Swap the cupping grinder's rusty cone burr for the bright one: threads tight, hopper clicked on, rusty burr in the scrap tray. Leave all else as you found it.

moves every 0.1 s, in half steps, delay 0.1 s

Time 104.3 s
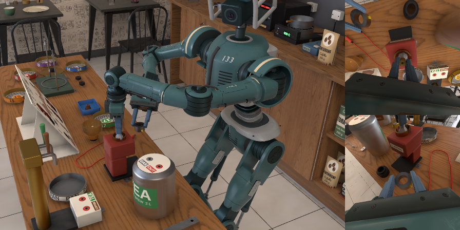C529 R469703590482558420402500522042e478672709 L454690555500600500507500400016e523641526

L499500498501500502514
hold
hold
L501500502
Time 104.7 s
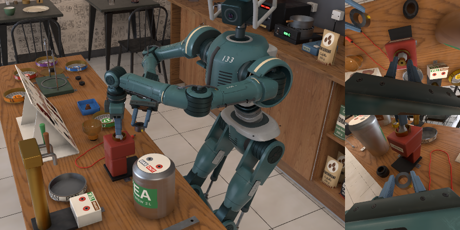C529 R469703590482558420402500522042e478672709 L454690555500600500507500400025e523641526

hold
hold
L502482499500496500540
L506446500499488498540
L519434501500464500540
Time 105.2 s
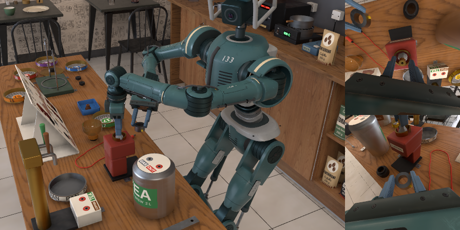C529 R469703590482558420402500522042e478672709 L455689555500600500508500400039e523640525

L538456504500434500534
L551484503500410500500
L552496503499402498500
L551502503501402498500
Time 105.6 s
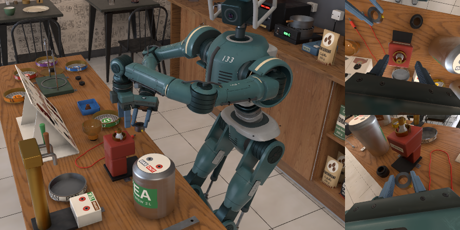C529 R469703590482558420402500522042e478672709 L461680556499600500548500412075e527636521

L549508504502402499500
L546512502500402500500
L544514503500402500500
L540518504502400499500
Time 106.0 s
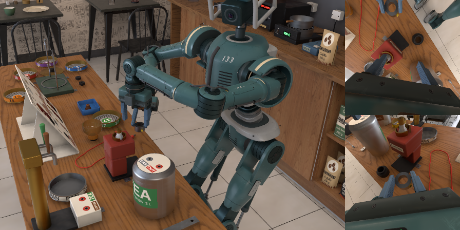C529 R469703590482558420402500522042e478672709 L471681557500600500593500463082e532637514

L536524503502400499500
L533528501501402498500
L532530502502402499500
L528532503500402500500
